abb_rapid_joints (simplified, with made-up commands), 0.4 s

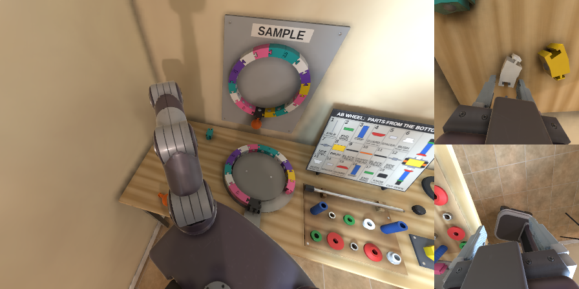R joints 55 12 22 135 1 11 8, 197 -382 836, 0 0 -100, -90 -43 0, 94. L joints 57 48 26 67 0 38 -140, 322 591 755, 1 1 -100, -99 -14 -1, 47. Torso joints 629. Base. Head 40 54. Camera -3 48 1495, 45 38 -81, 64 -77 0
T_ROB_R: MoveAbsJ [55.0,12.5,22.0,134.9,1.3,10.5,8.5], v10, fine, tool0;
T_ROB_R: g_MoveTo 94.0;
T_ROB_L: MoveAbsJ [57.1,48.0,26.2,66.9,0.3,38.3,-139.5], v10, fine, tool0;
T_ROB_L: g_MoveTo 46.6;
Set_torso [629.2];
Set_base [0.0,0.0,0.0];
Set_head [40.0,54.0];

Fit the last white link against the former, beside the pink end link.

T_ROB_L: g_MoveTo 0.3;
Set_head [39.8,54.0];
